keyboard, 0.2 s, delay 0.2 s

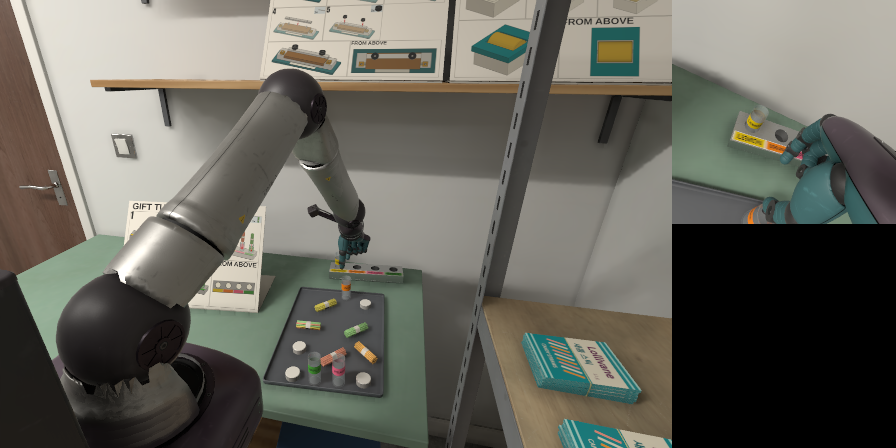R 31 495 872, -14 99 6, 35 -1 94, 24, tips 15 20 125, 15 74 125, 6 43 74, -10 40 66, -21 39 60. Base. Camera 612, 0 40 92, 100 -1 0

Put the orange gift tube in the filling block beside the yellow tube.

> d1 f1 s1
